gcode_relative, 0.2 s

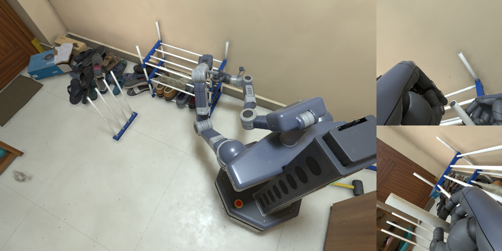R 648 77 503, -3 100 3, 100 3 -9, 2, tips 17 35 106, 18 59 107, 6 45 63, -10 43 56, -22 42 51. L 633 80 630, 34 -30 -89, -77 45 -45, 0, tips 21 -44 80, 18 -47 124, 6 -44 74, -10 -40 66, -22 -39 60. Base. Camera -195 458 1586, 46 -12 -88, -33 -94 -5

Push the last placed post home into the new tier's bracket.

T1 G91 G1 X0.0 Y0.0 Z0.0 A0.0 B0.0 C0.0 S0.0
T2 G91 G1 X6.9 Y-7.1 Z-2.5 A0.3 B0.6 C-0.7 S0.0
